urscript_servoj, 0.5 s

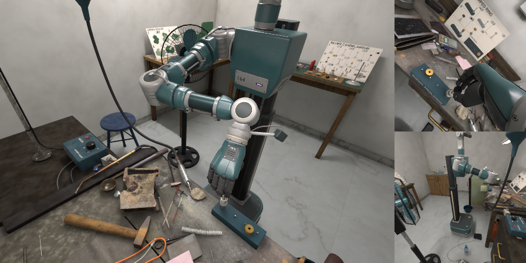R joints 71 7 -91 111 -146 92 -93, 423 173 919, 0 0 -100, 96 27 0, 16, tips 15 32 125, 21 64 125, 3 61 126, -13 57 122, -27 59 110. Torso joints 711. Base. Camera 765 334 1371, -62 -53 -58, -68 74 5
servoj([1.2401, 0.1155, -1.5905, 1.9337, -2.5488, 1.5996, -1.6309])
rq_move(214)
set_thumb([0.015, 0.032, 0.125])
set_index([0.021, 0.064, 0.125])
set_middle([0.003, 0.061, 0.126])
set_ring([-0.013, 0.057, 0.122])
set_little([-0.027, 0.059, 0.110])
set_torso([0.711])
set_base([0.000, 0.000, 0.0000])

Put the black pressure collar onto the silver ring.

servoj([1.2217, 0.1041, -1.6383, 1.9005, -2.5862, 1.5831, -1.6260])
rq_move(253)
set_thumb([0.014, 0.034, 0.124])
set_index([0.021, 0.064, 0.124])
set_middle([0.004, 0.058, 0.125])
set_ring([-0.013, 0.058, 0.122])
set_base([0.000, 0.000, 0.0003])
